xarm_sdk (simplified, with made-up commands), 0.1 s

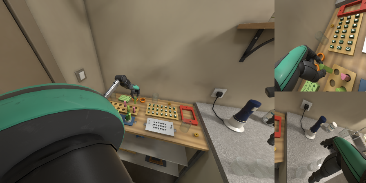R 562 -92 300, 0 0 -100, 100 0 0, 96, tips 15 -12 123, 21 106 124, 4 106 125, -13 107 122, -28 104 102. L 422 542 144, 1 1 -100, -100 6 -1, 7, tips 15 -31 124, 15 -61 126, 6 -44 66, -10 -42 59, -22 -40 54. Base. Head 51 34. Camera 59 69 612, 52 64 -57, 78 -63 -1
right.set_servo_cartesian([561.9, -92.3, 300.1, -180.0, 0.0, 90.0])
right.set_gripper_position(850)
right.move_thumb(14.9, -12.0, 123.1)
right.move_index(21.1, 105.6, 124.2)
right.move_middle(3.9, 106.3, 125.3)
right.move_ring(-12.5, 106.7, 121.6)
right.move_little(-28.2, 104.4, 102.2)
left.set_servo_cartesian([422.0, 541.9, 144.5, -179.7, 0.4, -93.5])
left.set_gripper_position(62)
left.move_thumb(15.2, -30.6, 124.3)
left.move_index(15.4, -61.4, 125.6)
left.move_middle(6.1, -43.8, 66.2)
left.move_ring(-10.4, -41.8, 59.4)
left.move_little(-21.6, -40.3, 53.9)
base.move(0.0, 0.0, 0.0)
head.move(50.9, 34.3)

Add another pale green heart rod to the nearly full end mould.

right.set_servo_cartesian([561.8, -92.5, 300.1, -180.0, 0.0, 90.0])
left.set_servo_cartesian([399.3, 536.0, 181.1, -180.0, 0.0, -90.0])
left.set_gripper_position(0)
left.move_thumb(16.1, -37.7, 122.4)
left.move_index(16.3, -54.6, 123.7)
left.move_middle(6.0, -43.7, 66.0)
left.move_ring(-10.6, -42.1, 59.1)
left.move_little(-21.2, -40.3, 53.9)
head.move(50.8, 34.4)
